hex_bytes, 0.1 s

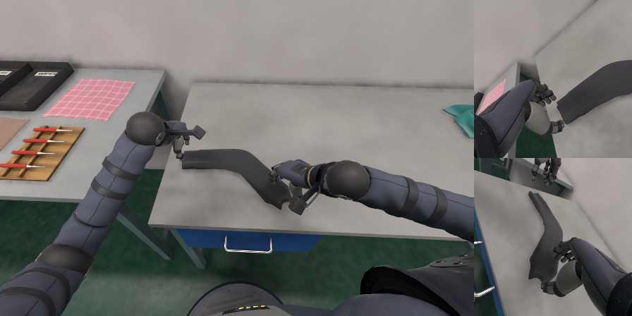R 132 519 290, -2 100 3, -56 -4 83, 57, tips 15 11 124, 21 82 125, 4 83 125, -12 83 122, -27 85 110. L -167 487 415, 0 100 3, -3 3 -100, 46, tips 15 -16 124, 21 -77 125, 4 -78 126, -12 -78 122, -28 -80 110. Base. Head -12 52. Camera 1374, 0 79 62, 100 0 0

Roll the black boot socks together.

80F7FC7F880080080068F8008008008008008008008008008008008008008008007FF7FD7F2800800800840800800800800800800800800800800800800800800800800800800800800
